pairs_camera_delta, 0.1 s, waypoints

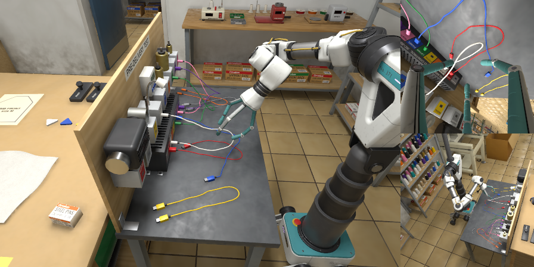R 95 -10 956, -55 67 50, 28 72 -64, 78, tips 0 -45 200, 40 23 200, -39 23 200. Base. Camera 740, 1 -77 -64

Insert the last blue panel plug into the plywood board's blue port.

position x=+5 y=+12 z=-56 rotation rx=-0.7 ry=+0.2 rz=+0.1 grip=-39 thumb thumb_x=+0 thumb_y=+21 thumb_z=+0 index index_x=-18 index_y=-10 index_z=+0 middle middle_x=+18 middle_y=-10 middle_z=+0 | base forward=+0 left=+0 turn_left=+0.0
